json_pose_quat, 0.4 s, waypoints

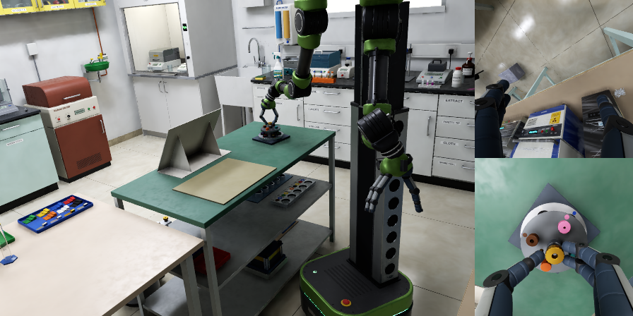R 54 -758 112, -2 1 -100, -90 44 2, 25, tips 0 -22 144, 12 21 146, -12 20 145. L 372 634 267, 25 28 -93, -95 23 -19, 126, tips 0 75 145, 12 -74 147, -12 -74 147. Base. Camera 1110 1389 848, -33 -87 -37, -92 39 -9
{"right": {"position": [0.054, -0.758, 0.112], "rotation": [0.005, 0.527, -0.850, -0.007], "gripper": 0.025, "thumb": [0.000, -0.022, 0.144], "index": [0.012, 0.021, 0.146], "middle": [-0.012, 0.020, 0.145]}, "left": {"position": [0.372, 0.634, 0.267], "rotation": [0.189, -0.618, 0.763, 0.028], "gripper": 0.126, "thumb": [0.000, 0.075, 0.145], "index": [0.012, -0.074, 0.147], "middle": [-0.012, -0.074, 0.147]}, "base": [0.000, 0.000, 0.000]}

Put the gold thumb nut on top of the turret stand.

{"right": {"position": [0.055, -0.758, 0.113], "rotation": [0.001, 0.873, -0.487, 0.000], "gripper": 0.028, "thumb": [0.000, -0.023, 0.145], "index": [0.012, 0.022, 0.147], "middle": [-0.012, 0.023, 0.147]}, "left": {"position": [0.372, 0.633, 0.267], "rotation": [0.186, -0.620, 0.762, 0.029]}}
